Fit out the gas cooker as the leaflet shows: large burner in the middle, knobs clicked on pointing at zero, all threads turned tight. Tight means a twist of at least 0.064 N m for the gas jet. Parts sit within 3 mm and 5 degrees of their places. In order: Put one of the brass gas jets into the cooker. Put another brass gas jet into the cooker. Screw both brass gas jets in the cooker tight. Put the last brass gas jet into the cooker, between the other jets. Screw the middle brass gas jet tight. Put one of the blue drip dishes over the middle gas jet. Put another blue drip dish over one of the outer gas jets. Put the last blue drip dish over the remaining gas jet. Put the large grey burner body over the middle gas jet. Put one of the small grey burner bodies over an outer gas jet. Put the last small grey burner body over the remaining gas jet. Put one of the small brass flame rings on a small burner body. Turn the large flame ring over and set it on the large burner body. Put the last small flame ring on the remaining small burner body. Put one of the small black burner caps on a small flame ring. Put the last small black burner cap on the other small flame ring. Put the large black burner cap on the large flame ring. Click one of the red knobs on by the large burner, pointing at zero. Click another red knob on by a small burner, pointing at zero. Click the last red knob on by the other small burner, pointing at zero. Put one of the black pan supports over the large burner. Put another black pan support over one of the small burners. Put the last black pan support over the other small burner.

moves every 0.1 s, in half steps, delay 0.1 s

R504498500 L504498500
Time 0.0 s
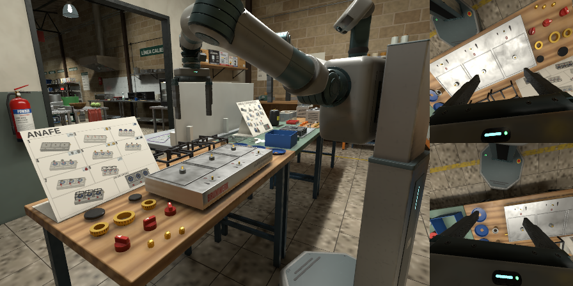C514 R574523528500600500422500438128e618470599 L478532468500600500422500438128e501468386

B499503503
B496512509
B492525518
B488537527
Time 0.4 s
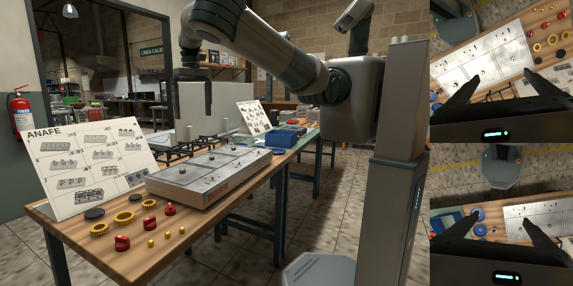C514 R572523525500600499423500436128e615470597 L477531463500600499423499436128e501468382

B485546535
B482552540
B480556543
B480557544
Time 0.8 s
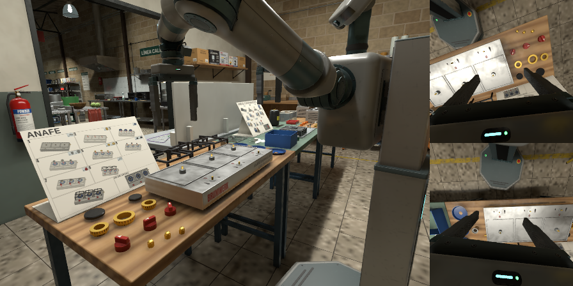C514 R552523494500600500431500427128e585470570 L465532420500600500432500427128e499468342

B481555543
B482551540
L504496504 B485544534
B489534527
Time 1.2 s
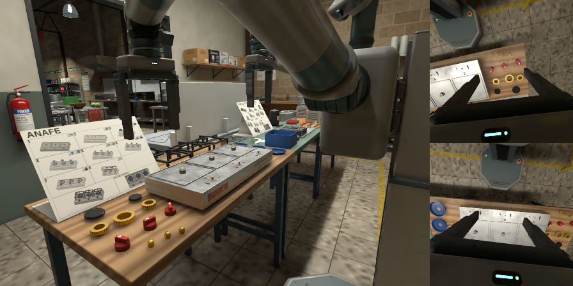C514 R537523463500600500440501420128e562470544 L459532380500600500441501420128e503467307

B493523518
B496511509
hold
hold
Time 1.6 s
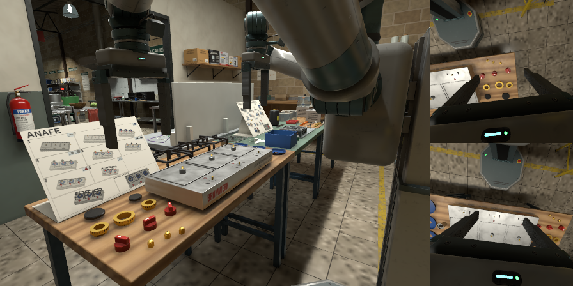C514 R534523454500600500443500418128e556470536 L459532368500600500443500418128e505467297

hold
hold
hold
hold
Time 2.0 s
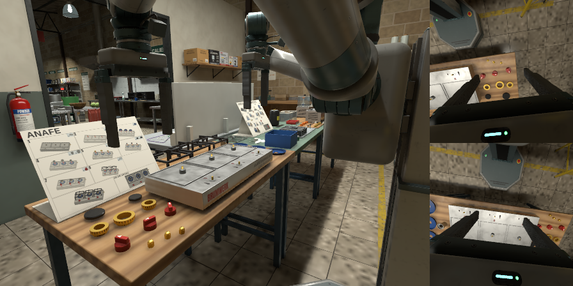C514 R534523454500600500443500418128e555470535 L459532369500600500443500418128e505468297

hold
hold
hold
hold
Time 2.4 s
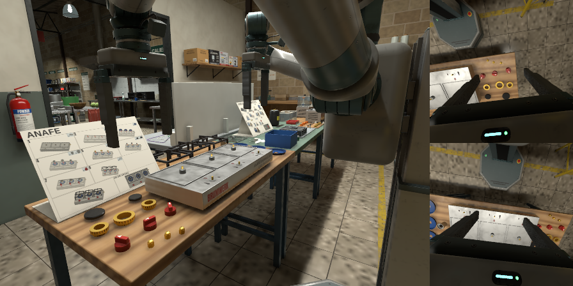C514 R534523455500600500443500418128e555470535 L459532369500600500443500418128e505467297

hold
hold
L504498500
L504498498500498500500
L504500494500496500500
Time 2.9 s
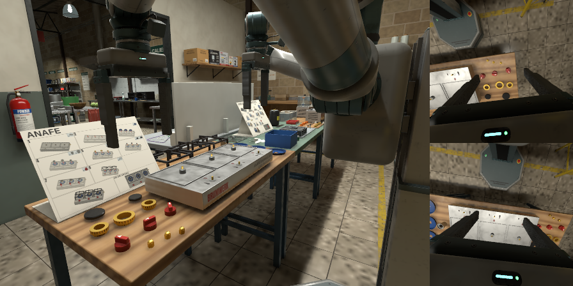C514 R534523454500600500443500418128e555470535 L459532369500600500443500418128e505468297

L503500490500494500500
L503502486500492500500e505508492
L503504484500492500500e509508489
L504506480502490500500e511512487
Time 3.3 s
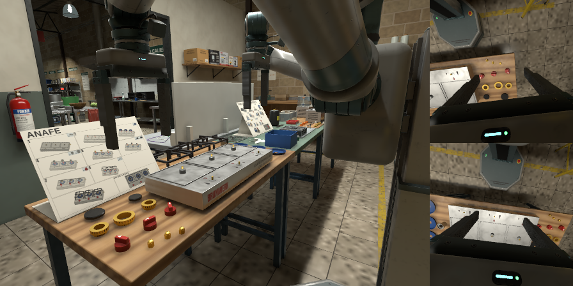C514 R534523455500600500443500418128e555470535 L459533367500600500447500415128e506469295

L504508478502488500500
L504508476502486500500
L504512476500484500500
L504514476500484500500
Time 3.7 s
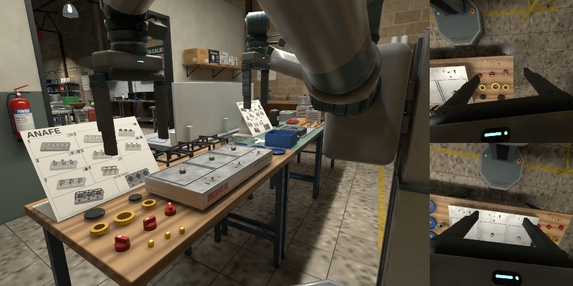C514 R534523455500600500443500418128e555470535 L459534363501600502452502412128e508472293

L506516477502484500500
L506518477502484500500
L506520477502482500500e511530483
L506522479502482498500e505536486
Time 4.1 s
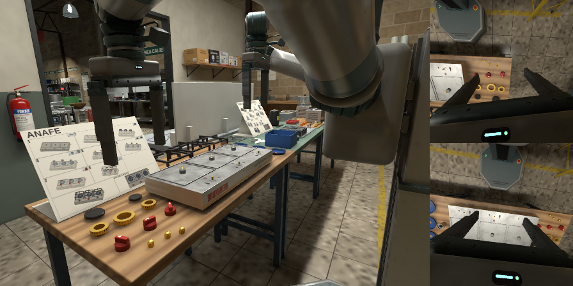C514 R534523455500600500443500418128e555470535 L459538359501600503462503407128e511478289

L507524483504482498500e503542486
L507526485504484496500e501542488
L505528490502484498500e497546490
L506528494502484498500e493550492
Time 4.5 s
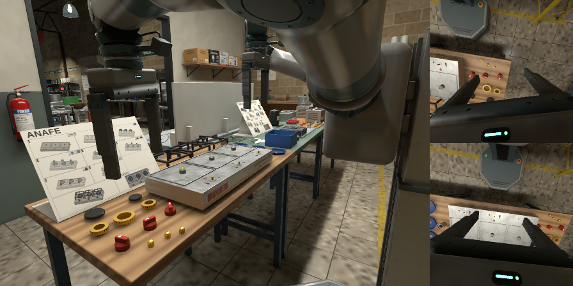C514 R534523455500600500443500418128e555470535 L460542356502600506473506404128e512485286

L506528500502484498500e490554495
L504528504502484496500e486548499
L502528506502486496500e482548503
L501526510500488496500e482544503
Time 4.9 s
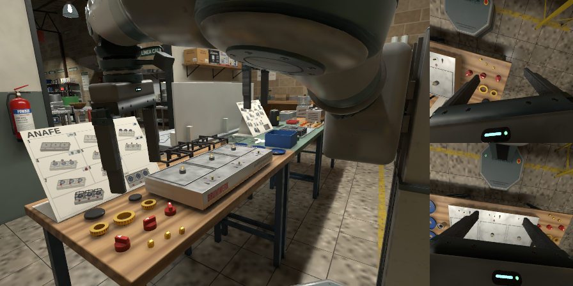C514 R534523455500600500443500418128e555470535 L460547355503600507481508402128e511491285

L501524512500488498500e480544506
L499522516500490498500e479540508
L499520518500490500500e477536510
L498518520498490500500e475530514
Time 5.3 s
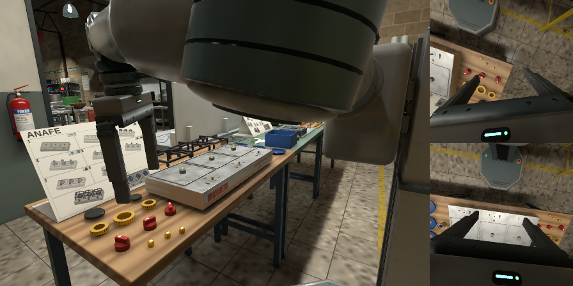C514 R534523455500600500443500418128e555470535 L460552357504600508489508401128e508498286

L498516522498492500500e473526514
L496514522498492500500e473524514
L496510522498494500500e473520516
L496508520496494500500e473518518
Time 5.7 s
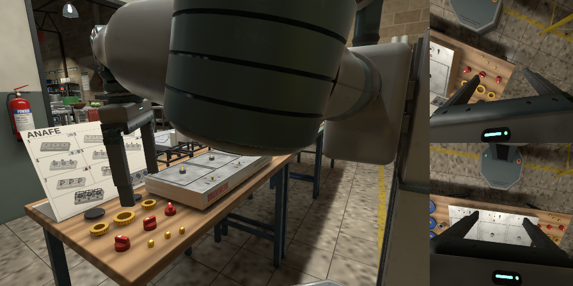C514 R534523455500600500443500418128e555470535 L459556361504600507495507400128e503504289

L496504520496494500500
L496504520496494502500
L493500519496494502500
L495500516496496502500
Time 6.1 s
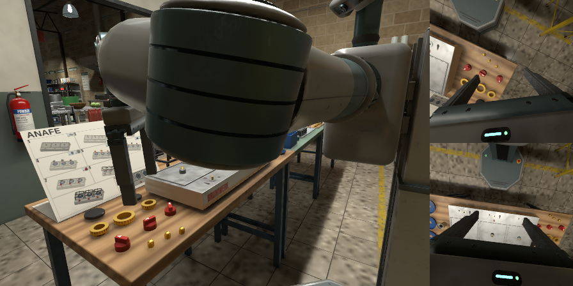C514 R534523455500600500443500418128e555470535 L457557365504600505498505400128e499506292

L495498516496496502500e479506518
Re500500500 L495498514496496504500e483496513
L497496512496496504500e485496513
L497496512e485496513
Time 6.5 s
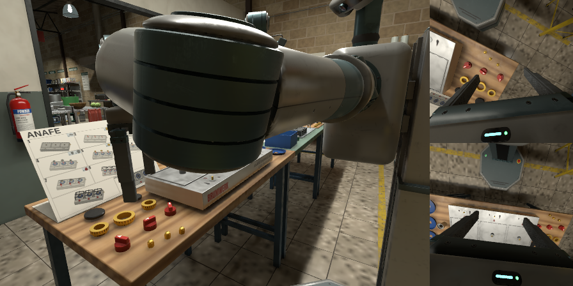C514 R534523455500600500443500418128e555469535 L456557367502600503501503400128e497506294

L497494510496498502500e485496515
L499496508496498502500e487498513
L498496504e491498511
L500496504e494500506
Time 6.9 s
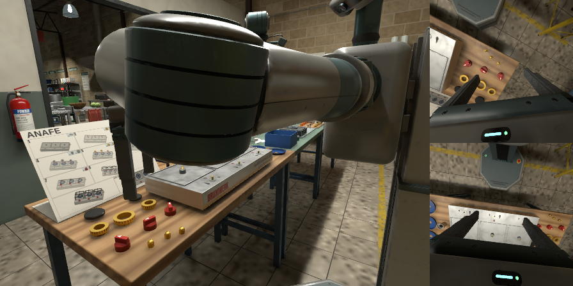C514 R534523455500600500443500418128e555469535 L455557369501600500502500400128e495506296

Le496500506
hold
hold
hold
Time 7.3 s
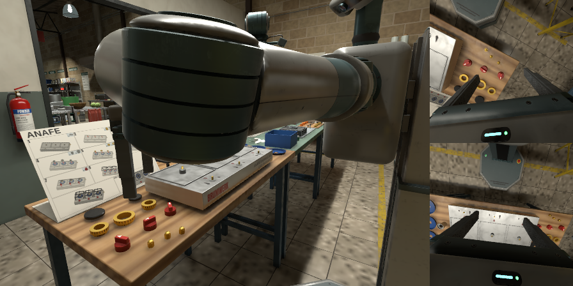C514 R534523455500600500443500418128e555469535 L455557369500600500502500400128e494506296

hold
hold
L504496502
L506496502
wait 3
R514508523500500500494 L502522500498500500484
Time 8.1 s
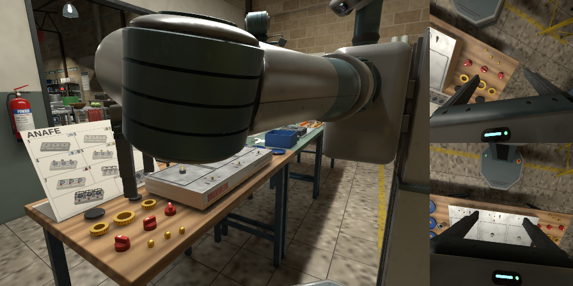C514 R534523455500600500443500418128e555469535 L456556369500600500502500400128e495506296

R528518550500500500482 L502550500498500502460
R547530587 L504588500498500502461
R559538612500502500488 L504612502500498502461
R568546627 L504626502
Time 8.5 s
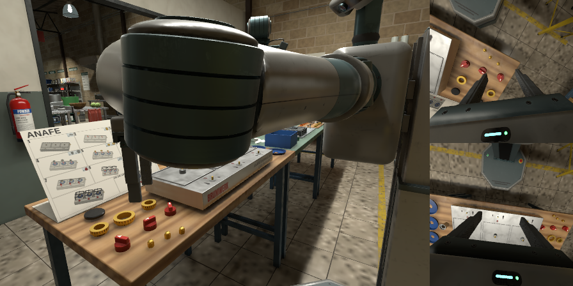C514 R539527464500600500443500418098e563475547 L455567369500600499502499400065e495507295

R573550633500502500487e611562616 L502626500500500500485
R573552635500502500500e629562612 L502606498
R575552637500502500487 L502580498
R575550637 L504544500
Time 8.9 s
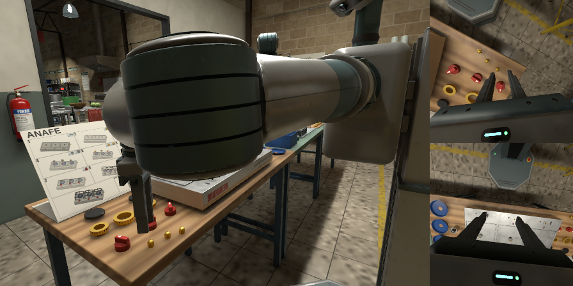C514 R550535484499600499442499418085e579483562 L455586369500600499503499400036e495510295

R575550639502502498488
R573550639e672566567
R573552639502504500487e682564550
R573552637e693556533 Le498496500
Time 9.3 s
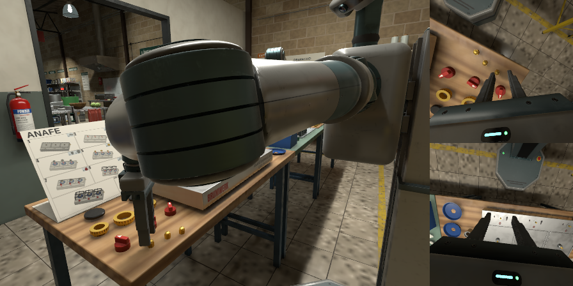C514 R565545511500600499441499419048e617498579 L456592369500600499503499400036e495511295

R573552637502502500489e690552519
R571548633502502500500e679540502
R566546623502502500496e660532491
R552544598e621520486 L500498500
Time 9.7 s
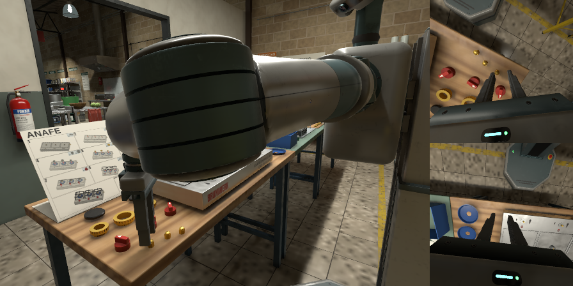C514 R576553531500600499440499420036e643505581 L456592369500600499503499400036e495510295

R537538567e581512486
R519524537e539506491
R509512515e514506495
R502502504
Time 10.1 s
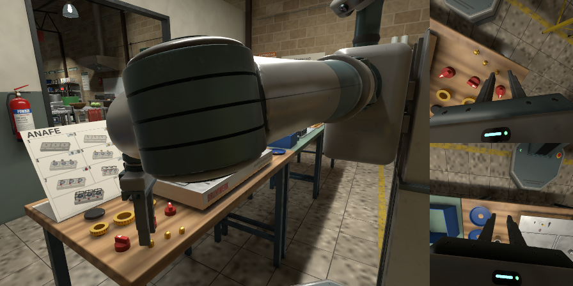C514 R584560545500600499440499420032e661508578 L456592369500600499503499400036e495511295

hold
hold
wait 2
R502498498 L500498498
hold
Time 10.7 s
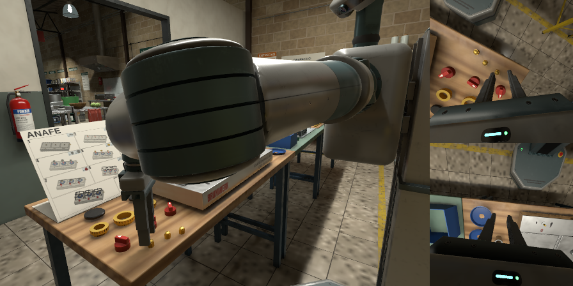C514 R584560545500600500440500420032e661508578 L456592369500600499503499400036e495511295

hold
hold
R502498500 L503512512500486500500
L504524522500474500500
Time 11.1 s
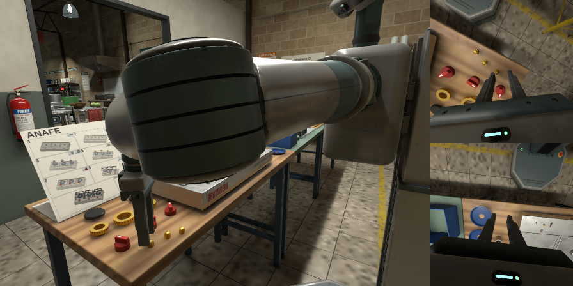C514 R584560545500600500440500420032e661508578 L455592369500600499503499400036e495511295

L504538524500474500500
L503540514
L504530504e491500507
L502514500502498502464
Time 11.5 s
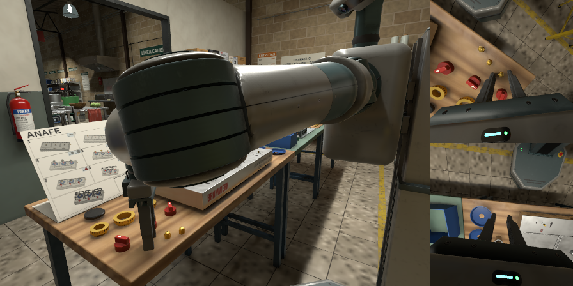C514 R584560545500600500440500420032e661508578 L456599372500600499516499401036e492513298

hold
hold
L502498500500500500500
L502494500
L502470502
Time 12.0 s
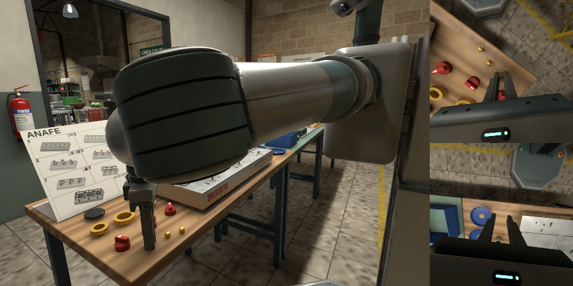C514 R584560545500600500440500420032e661508578 L456600372500600500516500401013e492512298

L505440508
L514410531
L525398560
L538408595
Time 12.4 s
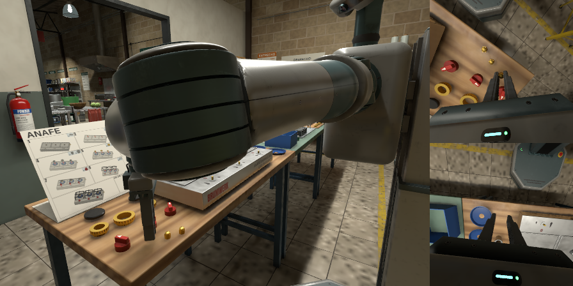C514 R584560545500600500440500420032e661508578 L457589375499600500516500401013e491510299

L546428621
L553452642e410500605
L558470652e406500626
L561478658e407498644
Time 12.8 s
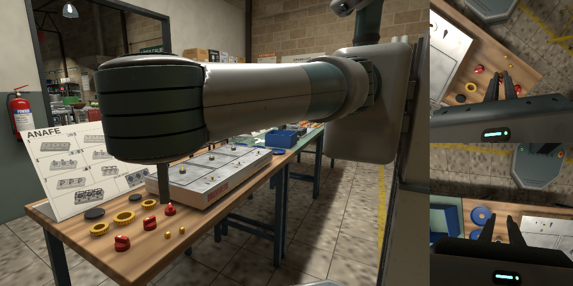C514 R584560545500600500440500420032e661508578 L465577397499600499516500401013e477510316

L561482658
L561482658
L561482658
L561482658e448494675
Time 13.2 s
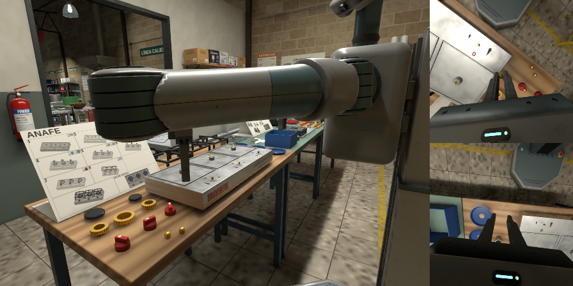C514 R584560545500600500440500420032e661508578 L476574424500600499516499401013e464511345

Re496502498 L561482658
L561482658
L561480658
L560484656
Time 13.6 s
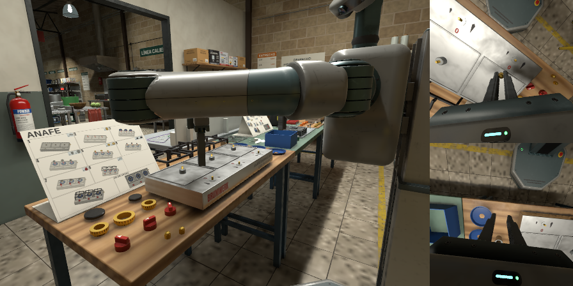C514 R584560545500600500440500420032e661508578 L487571452500600499516499401013e460508377

L560482656
L559482658
L559482658
L558482656
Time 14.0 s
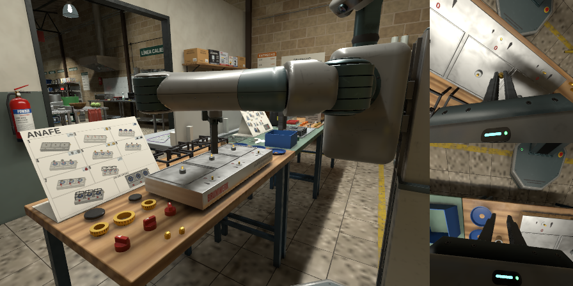C514 R584560545500600500440500420032e661508578 L497569476500600499516499401013e462507400

L558482656
L558482656
L558482656
L556486652e591488639
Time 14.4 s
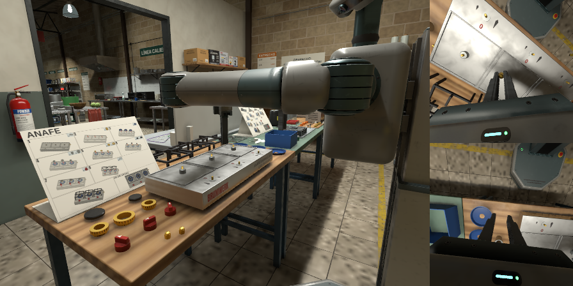C514 R584560545500600500440500420032e661508578 L510566507500600498516498401013e477505434

L551492640e594486625
L536514603
L521532563
L506532526
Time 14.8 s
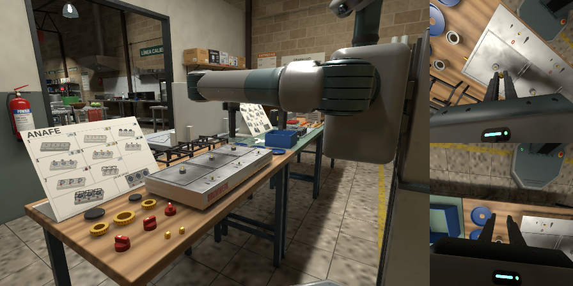C514 R585560546500600500440500420032e661508578 L519566530500600498516498401013e491504451

hold
L498504498
hold
R502498498
